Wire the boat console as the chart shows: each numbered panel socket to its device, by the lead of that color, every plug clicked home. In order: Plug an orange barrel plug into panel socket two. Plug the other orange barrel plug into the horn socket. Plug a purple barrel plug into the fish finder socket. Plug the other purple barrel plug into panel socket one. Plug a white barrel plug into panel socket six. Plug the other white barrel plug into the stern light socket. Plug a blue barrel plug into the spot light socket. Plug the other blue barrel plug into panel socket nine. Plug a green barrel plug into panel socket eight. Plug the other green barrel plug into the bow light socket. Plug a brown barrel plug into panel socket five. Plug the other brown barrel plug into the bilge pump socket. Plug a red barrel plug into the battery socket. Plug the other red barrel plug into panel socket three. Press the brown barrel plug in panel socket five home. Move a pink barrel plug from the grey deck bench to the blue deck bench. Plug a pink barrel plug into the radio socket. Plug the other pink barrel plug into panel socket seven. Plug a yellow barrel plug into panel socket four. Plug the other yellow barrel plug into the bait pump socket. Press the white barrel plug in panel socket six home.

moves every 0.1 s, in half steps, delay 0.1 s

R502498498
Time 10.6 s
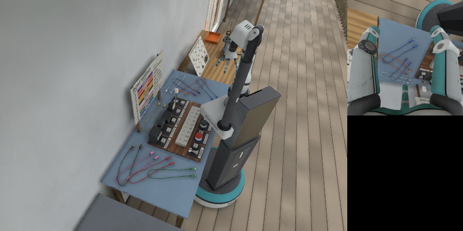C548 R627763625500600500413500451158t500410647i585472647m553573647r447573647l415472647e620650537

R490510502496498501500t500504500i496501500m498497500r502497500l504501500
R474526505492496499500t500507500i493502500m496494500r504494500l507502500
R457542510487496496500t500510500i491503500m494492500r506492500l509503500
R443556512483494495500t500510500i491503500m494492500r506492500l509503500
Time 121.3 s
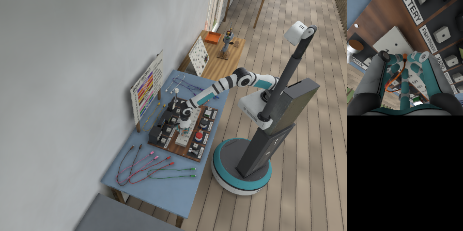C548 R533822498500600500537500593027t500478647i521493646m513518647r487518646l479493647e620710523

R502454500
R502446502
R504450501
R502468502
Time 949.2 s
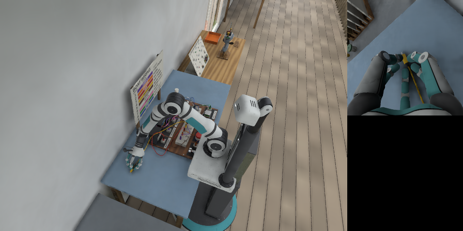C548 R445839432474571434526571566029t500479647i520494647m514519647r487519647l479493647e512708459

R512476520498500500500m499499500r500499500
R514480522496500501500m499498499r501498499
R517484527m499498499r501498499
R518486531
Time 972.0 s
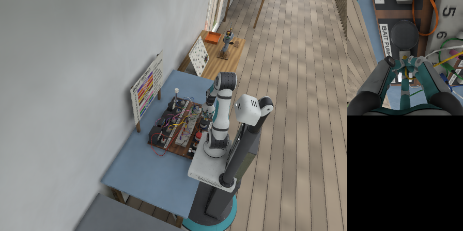C548 R583827540500600500476500597001t500493644i509498645m506507645r495507645l492498645e580683478

R502520498
R500522498
R500516498
hold
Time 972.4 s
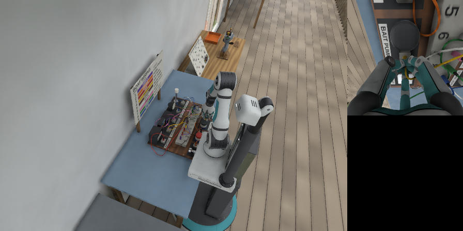C548 R583828540500600500476500597001t500493644i509498645m506507645r495507645l492498645e581684480

R500506498
R502496498
R502494498
hold
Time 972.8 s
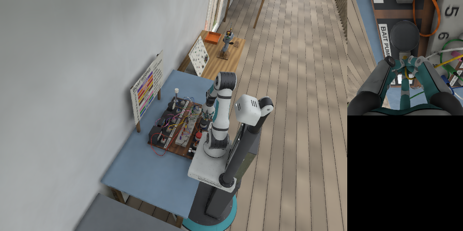C548 R583828540500600500476500597001t500493644i509498645m506507645r495507645l492498645e581684479

hold
R500502498
R500508500i463511463r522469462l536511462
R500506500t500518486i472508475m482477475r517476475l527508475
R500504500t500500497i493502493m495494493r504494493l507502493
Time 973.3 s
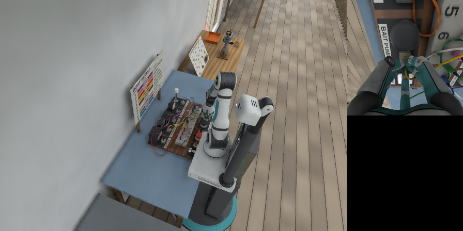C548 R583828540500600500476500597001t500493644i509498645m506507645r495507645l492498645e581684480

R500500500t500487502i509496501m505509501r493508501l490496501
R500498500t500486503i512496502m507511502r492511502l487496502
R500494500t500487504i514496504m508513504r491512504l485496504
R500492498t500495501i507498502m506510503r496506502l493498502
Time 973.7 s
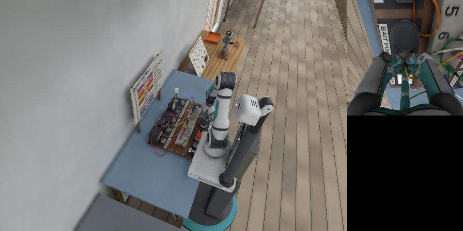C548 R583828540500600500476500597025t500478646i519494646m512516646r488516646l481494646e580684480

R500492498t500499500i502499501m504507502r499501501l498499501
R500488500t500501500i499500500l501500500
R500482500t500501500m501502500
R500474498
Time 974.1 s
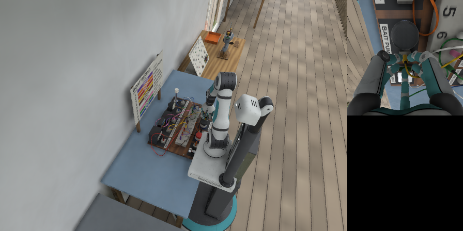C548 R583826540500600500476500597031t500478647i521493647m515521647r487518647l479493647e580683478

R500464498m499499500
R502452500t500498500i502499500m500501500r499502500l498499500
R504438499t500495500i505498500m501502499r497505499l495498500
R506426497t500491500i508497500m503504499r495507499l492497500
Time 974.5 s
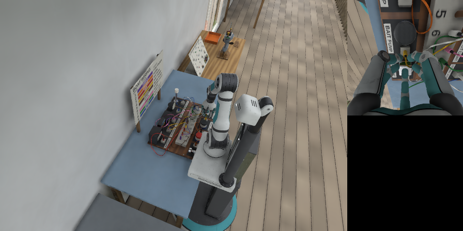C548 R583817540500600500476500597032t500477647i522493647m515522647r487518647l478493647e580681472

R506420497t500490500i510497500m505506500r494509500l490497500
R507420495
R519426490
R530432488m501501500r499501500
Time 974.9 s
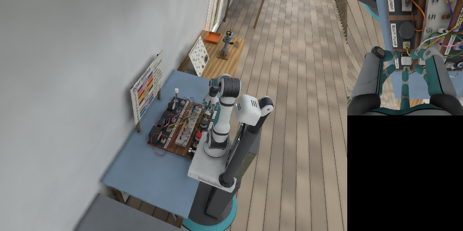C548 R586798539500600500476500597051t500466647i532490646m520527647r481527647l468490646e580676456

R536434487
R534440486
R521464490
R506488497
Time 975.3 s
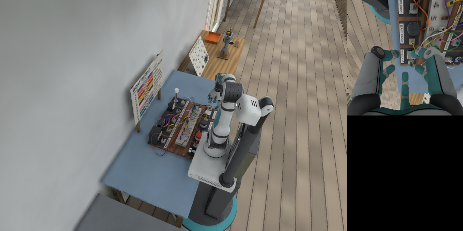C548 R592786536500600500476500597052t500466647i532489647m520528647r480527647l468490647e580675448

hold
hold
hold
hold
R476506502500496500500t500504500i497501500m498497500r502497500l503501500
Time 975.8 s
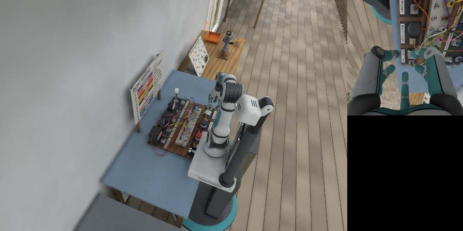C548 R592786536500600500476500597052t500466647i532489647m520528647r480527647l468490647e580675448

R454514502500490500500t500507500i494502500m496494500r504494500l507502500
R447518500500474500500t500510500i491503500m494492500r506492500l509503500
R449520499500458502500t500510500i489504500m493491500r506491500l511503500
R455518500500450502500t500510500i489504500m493491500r506491500l511503500
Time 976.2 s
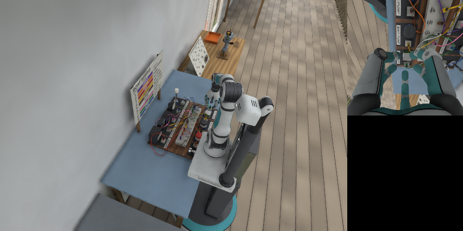C548 R584789536500600500466500594039t500473647i527491647m517523647r484522647l473491647e579675449

R459518499500450500500t500508496i488504494m492489494r508490494l512504494
R464518501500450500500t500501500i499500500m499498500r501499500l501501500
R464516501500450502500t500501501i499500501m500500501r500500501l500501501
R463516499500450502500t500508496i489504494m493490493r507490494l511504494
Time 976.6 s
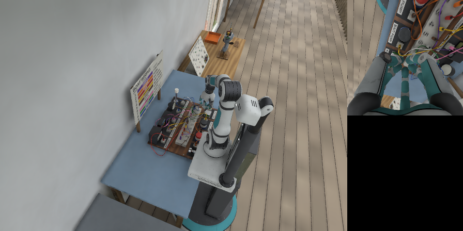C548 R575793536500600500433501574016t500483645i515495644m509512644r491513644l485495644e579675451

R463520499500450500500t500500501i501500501m500500501r500500501l500500501
R461522499502452500500t500502500i497501499m498497499r502497499l503501499
R455526500500454502500t500510494i486505491m491488491r508488491l513504491
R441538499500466502500t500501500i499500500m500499500r500499500l501500500
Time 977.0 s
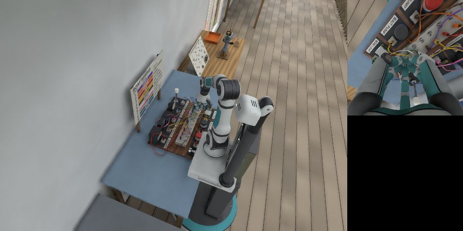C548 R566797536500600500410500544012t500485646i514496645m508511645r492511645l487496645e577676454

R431550498500482500500t500495502i506498503m504506503r496505503l494498503
R437558499500492500500t500495503
R452560503i504499502l496499502
R468552504r499502501
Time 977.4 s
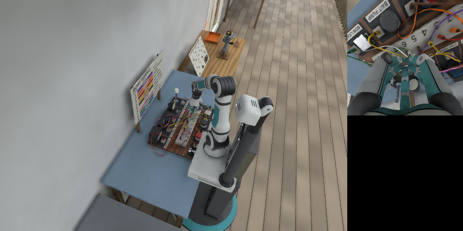C548 R553808536500600500404501528015t500484646i515495645m509512646r491512646l486495645e573678463

R482542501
R492524499
hold
hold
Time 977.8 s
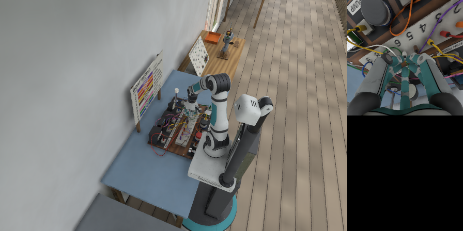C548 R548817536500600499404500528018t500483647i516494646m510514646r490514646l484495646e569681470

hold
R502510500
R502522500
R502526500
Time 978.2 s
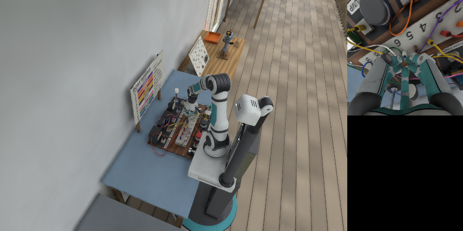C548 R548818537500600500404500528018t500483647i516494646m510514646r490514646l484495646e569681471

R502522500
R500520500
R500518500
R500514500
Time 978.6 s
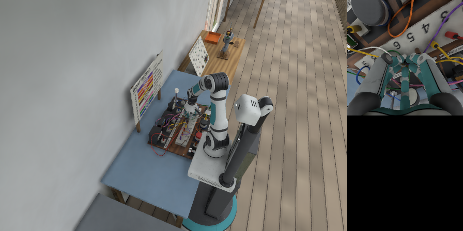C548 R548824537500600500404500528018t500483647i516494646m510514646r490514647l484495646e568683476

R502508500
R502504500
hold
hold
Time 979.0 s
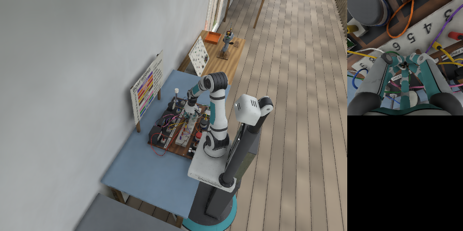C548 R548826537500600500404500528018t500483647i516494646m510514646r490514647l484495646e567683477

hold
Rt500504500i497501500m498498500r502497500l503501500
Rt500506500i496502500m498496500r503496500l504502500
Ri496502500m497496500r503496500l504502500
Rt500506500i495502500m497496500r503496500l505502500
Rt500501500i495501500m497496500r503496500l505501500
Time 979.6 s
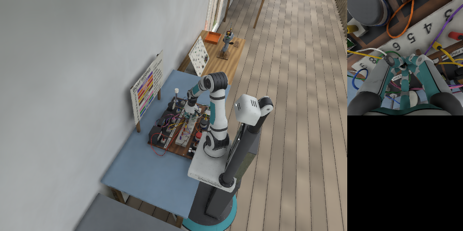C548 R548826537500600500404500528010t500488647i513496647m508511647r492511647l487496647e567683477

R500500498t500500499i495502500m497496500r504495499l505502500
Ri493502501m499498500r501498499l507502501
Rt500509496i490503494m494492494r507491494l510503494
hold
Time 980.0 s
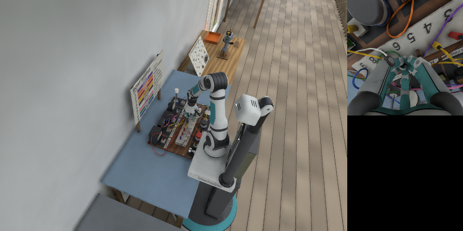C548 R548826537500600500404500528008t500487647i511497649m507509648r493509648l489496649e567683477

Rl510503492
Rt500507497i491503494m494493495r506492495
Rt500508496i489503494m493491494r507491494l510503494
Ri488504493m493490493r507490493l511504493
R502504500t500509495i487504492m492489492r508489492l512504492
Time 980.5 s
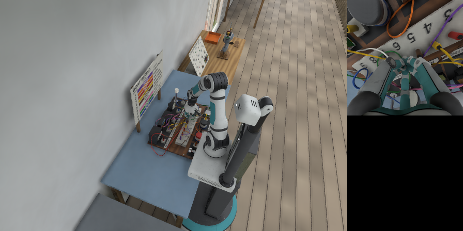C548 R548826537500600500404500528002t500491647i509497647m506508647r495508647l492497646e567683477

R502506500t500510494i486504491m491488491r509488491l513505491
R502510500t500511494i485505490r509487490l514505491
R502512500t500512493i484505489m490487489r510486489l515505490
R502516498i483505489m489486489r511485489l516505490
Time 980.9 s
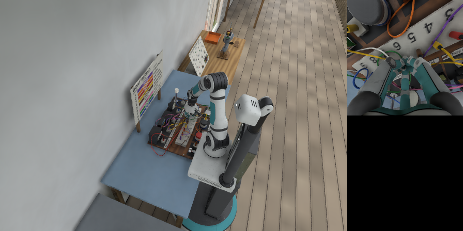C548 R548826537500600500404500528002t500492647i508498646m506507646r495507647l492497646e567683477

R500518498t500513492i483505488m489485488r511484488l517506489
Rt500514491i482506487m488485487r512483486l518506487
R500516498t500515491i480506486m488484487l519506487
R500512498t500515490i479506485m487483486r513482485l520507486
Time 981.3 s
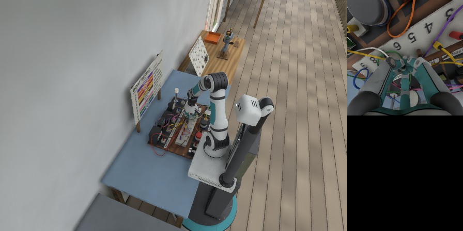C548 R548826537499600500404499528001t500492646i508498646m505507646r495507646l493497646e567683477

R500508498t500516490i478507484m486482485r513481484l521507485
R500504498t500517489i477507483m486481483r514480483l522507483
R500502498i476507482m485480482r515480482l523508482
Rt500518488i475508481m485479481r515479481l524508481
Rt500519487i474508480m484478480r516478479l525508480
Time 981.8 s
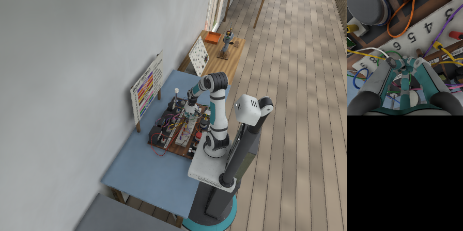C548 R548826537500600500404500528000t500492646i508498646m505507646r495507646l493498646e567683477

Rt500520486i474508479m483478479r516477478l526508479
Ri473509478m483477478r517476477l527509478
Rt500521485i472509477m482476477r518476476l528509477
R500498500i471509476m482475476r518475475l529509476
R500496500t500522484i470509474m481475474r519474474l529510475
R500494500t500523483i469510473m481474473r519473472l530510473
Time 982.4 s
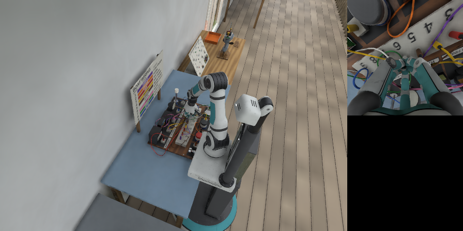C548 R548826537500600500404500528000t500492646i508498646m505507646r495507646l493498646e567683477

Ri468510472m480473472r520473471l531510472
Rt500524482i468510471m480472471r520472470l532510471
Rt500525481i467510469m479472469r521471469l533511470
Rt500526480i466511468m479471468r521471468l533511469
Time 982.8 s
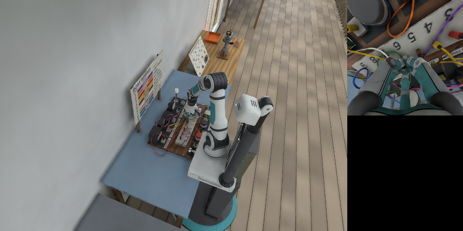C548 R548826537500600500404500528000t500493646i508498646m505507646r495507646l493498646e567683477

Ri465511467m478471467r522470466l534511467
R502498498t500527479i465511466m478470466r522469465l535511466
R502506498t500527478i464512464m477469465r522469464l536511465
R504510497t500528477i463512463m477469463r523468462l536512463
Ri463512462m476468462l537512462
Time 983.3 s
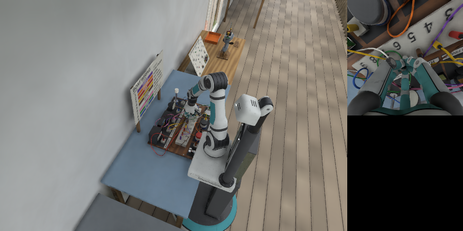C548 R548826537500600500404500528000t500493646i508498646m505507646r495507646l493498646e567683477

Rt500525480i466511467m478471467r521470466l534511467
R502506498t500512490i481506483m488483483r512483483l519506484
R502502498t500495499i501499497m500501497r499501497l498499497
R502500498t500489501i509497500m505508500r494508500l490497500
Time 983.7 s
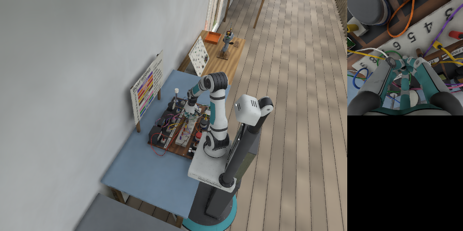C548 R548826537500600500404500528002t500491645i509497645m506507645r495507645l492497645e567683477

R502496498t500489502i510497502m506509502r493509502l489497502
R502492500i509497502m505508502r494508502l491497503
R502492500t500498500i503499501m502503501r498503501l497499501
R502490500t500501500m500500501
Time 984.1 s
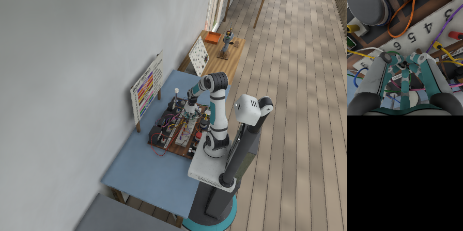C548 R548825537500600500404500528022t500481647i518494646m511516646r489515646l482494647e568683477

R500484498m499499500l501500500
R500478498r500499500
R502468498t500499500m500500499r499500500l499500500
R502458500t500499500r499500500l499500500
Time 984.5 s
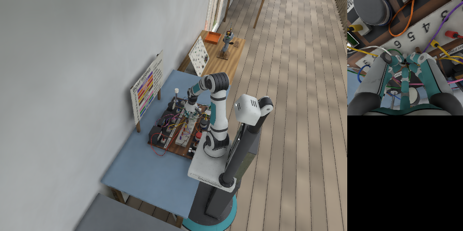C548 R548821537500600500404500528021t500482647i518494647m511515647r489515647l483494647e568682474

R502446500t500497500i503499500m502503500r498503500l497499500
R506432497t500494500i507498500m504505500r497505500l494498500
R508420497t500491500i509497500m506508500r495508500l491497500
R508418497t500489500i511497500m507509500r494509500l490496500
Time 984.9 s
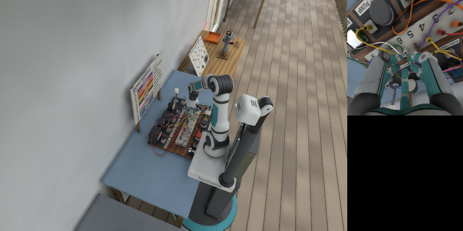C548 R549808537500600500404500528029t500477647i521493646m513518646r487518646l479493646e571679465

R513422494t500491500i509497500m506508501r494508500l491497500
R524430489
R534434488
R538434485t500499500m501501500
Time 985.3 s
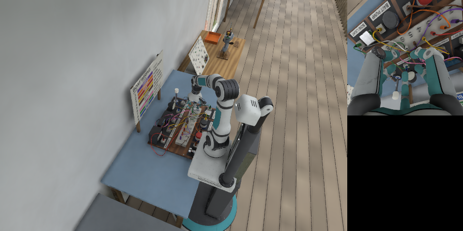C548 R554790535500600500404500528051t500467647i531490646m520527647r480527646l469490646e577675450

R528450489
R513476496
R502496500
hold
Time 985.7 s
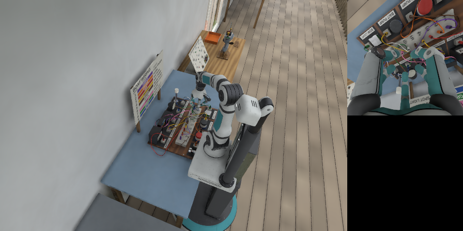C548 R558783533500600500404500528052t500466647i532490646m520527647r480527646l468490646e578675445

hold
hold
hold
hold
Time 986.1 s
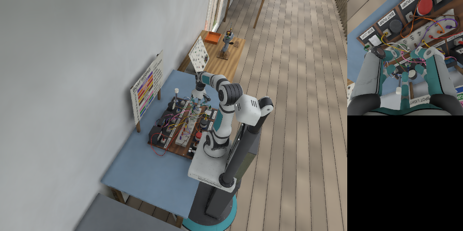C548 R558783533500600500404500528052t500466647i532490646m520527647r480527646l468490646e578675445

hold
hold
hold
hold
